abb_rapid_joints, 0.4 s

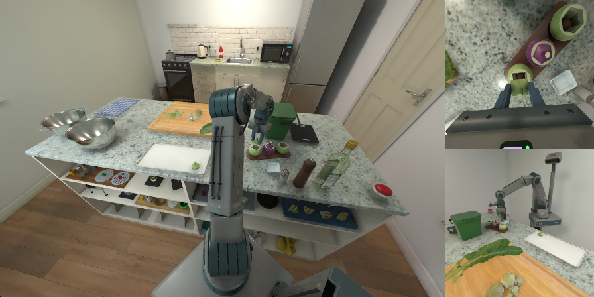R joints 42 37 -32 84 21 65 6, 317 -508 111, 0 0 -100, -99 -11 0, 35. Torso joints 529. Base. Head -45 42. Camera -17 91 638, 53 -52 -67, -70 -71 0
MoveAbsJ [42.2,37.3,-32.2,84.0,20.8,64.8,5.7], vmax, fine, tool0;
g_MoveTo 35.4;
Set_torso [529.2];
Set_base [0.0,0.0,0.0];
Set_head [-44.6,41.8];

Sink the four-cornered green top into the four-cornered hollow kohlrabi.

MoveAbsJ [42.3,37.6,-32.2,84.2,20.9,64.3,5.4], vmax, fine, tool0;
g_MoveTo 34.6;
